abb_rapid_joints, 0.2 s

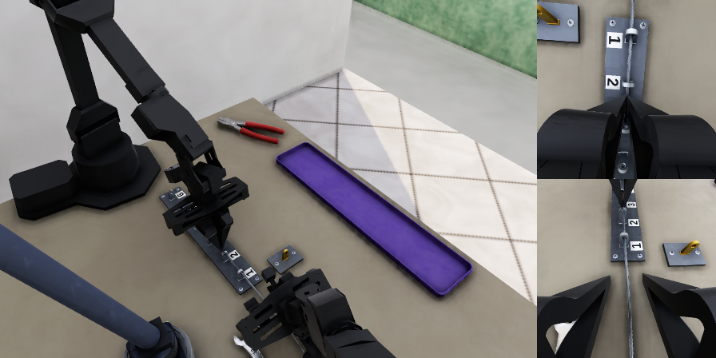R joints 69 20 116 78 15 79, 186 12 24, -1 68 -73, 99 11 8, 36. L joints 70 3 128 4 39 164, 171 149 31, 2 -19 -98, -99 -12 0, 1. Camera -9 -328 671, 37 62 -69, 86 -52 0
T_ROB_R: MoveAbsJ [69.4,19.9,116.1,77.9,15.0,79.3], vmax, fine, tool0;
T_ROB_R: g_MoveTo 35.9;
T_ROB_L: MoveAbsJ [69.5,2.6,127.6,3.8,39.3,163.8], vmax, fine, tool0;
T_ROB_L: g_MoveTo 0.6;

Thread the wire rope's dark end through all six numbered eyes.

T_ROB_R: MoveAbsJ [66.9,17.9,120.4,84.8,17.0,70.1], vmax, fine, tool0;
T_ROB_L: MoveAbsJ [69.1,1.6,129.3,4.5,37.6,163.2], vmax, fine, tool0;
T_ROB_L: g_MoveTo 0.0;
